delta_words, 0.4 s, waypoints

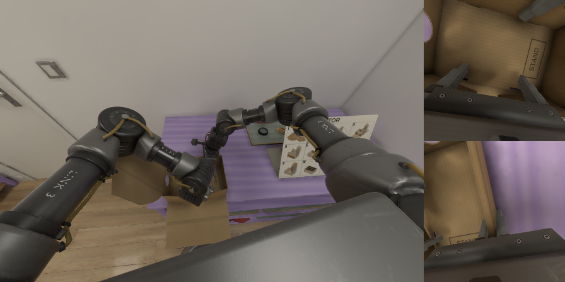R -45 641 390, -34 94 -4, -11 1 99, 9. L -66 639 245, -4 93 37, 99 0 11, 110. Base. Head -15 50. Camera 670, 0 76 64, 100 0 0

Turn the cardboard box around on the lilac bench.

R right 7 down 3 away 3 cw 2 close 9 L left 2 up 61 tipaway 0 B500500500
